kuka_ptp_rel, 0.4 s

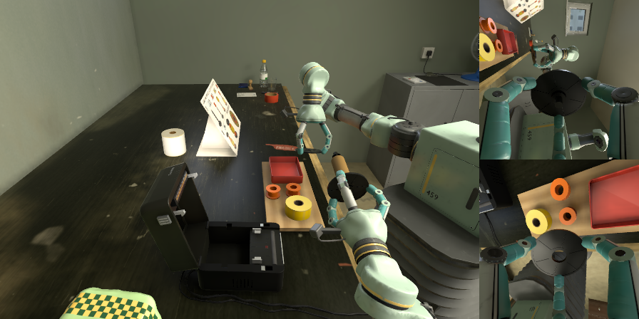R joints 88 81 -47 125 -108 131 -22, 321 -349 1013, 15 28 -95, -87 -42 -26, 80, tips 0 -48 146, 42 24 146, -42 24 146. L joints 54 23 -35 100 -63 75 -43, 421 -25 1080, -37 -91 17, 52 -5 85, 80, tips 0 47 146, 42 -24 146, -42 -25 146. Torso joints 236. Base. Camera 824 402 1456, -28 -83 -48, -94 33 -1

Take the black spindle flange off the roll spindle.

R: PTP_REL {A1 -0.18, A2 1.77, A3 -8.46, A4 1.33, A5 -15.40, A6 9.23, A7 -8.61}
R: GRIP(65.2)
R: SET_index({index_x -0.9, index_y 0.9, index_z -0.2})
R: SET_middle({middle_x 0.6, middle_y 1.4, middle_z 0.8})
L: PTP_REL {A1 4.53, A2 1.56, A3 -2.59, A4 -0.39, A5 -2.59, A6 2.29, A7 1.83}
L: GRIP(65.2)
